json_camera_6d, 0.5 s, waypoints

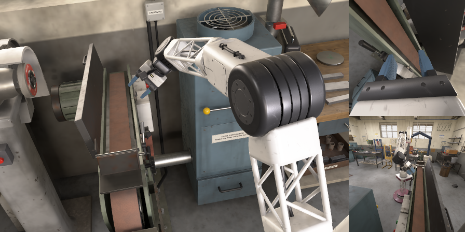R -135 -102 1239, -68 61 41, -71 -69 -14, 52. Camera 1909, -5 -76 -65
{"arm": {"position": [-0.135, -0.102, 1.239], "rotation": [-0.198, 0.388, -0.900, -0.705, -0.694, -0.144], "gripper": 0.052}}

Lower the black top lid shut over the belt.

{"arm": {"position": [-0.269, -0.166, 1.223], "rotation": [0.005, 0.640, -0.769, -0.820, -0.437, -0.369], "gripper": 0.052}}
